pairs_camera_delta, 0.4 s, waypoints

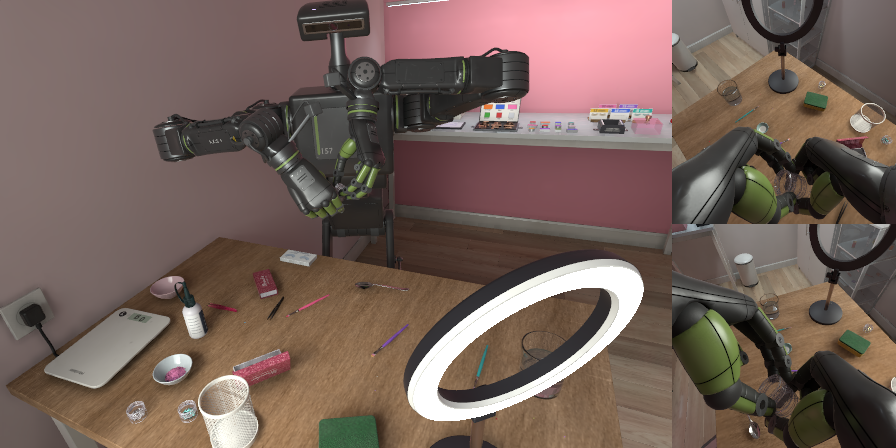R 4 -33 838, 42 44 79, 48 63 -61, 5, tips 19 28 124, 18 50 124, 6 46 60, -10 43 56, -22 42 51. L 12 -75 811, -50 77 38, -61 -63 48, 20, tips 11 -29 123, 25 -61 125, 7 -67 126, -10 -43 55, -22 -42 50. Base. Camera 621, -8 -89 -45

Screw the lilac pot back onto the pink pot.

R: position x=+0 y=+0 z=+0 rotation rx=+0.3 ry=-0.2 rz=-0.2 grip=+38 thumb thumb_x=-5 thumb_y=-26 thumb_z=+0 index index_x=-3 index_y=+29 index_z=+1 middle middle_x=+0 middle_y=-2 middle_z=+11 ring ring_x=+0 ring_y=-2 ring_z=+6 little little_x=+0 little_y=-2 little_z=+4 | L: position x=+0 y=+0 z=+0 rotation rx=-0.2 ry=+0.3 rz=+0.1 grip=-17 thumb thumb_x=+3 thumb_y=-21 thumb_z=-7 index index_x=-3 index_y=+7 index_z=-3 middle middle_x=-1 middle_y=+18 middle_z=-8 ring ring_x=+0 ring_y=+0 ring_z=+0 little little_x=+0 little_y=+0 little_z=+0 | base forward=+0 left=+0 turn_left=+0.0
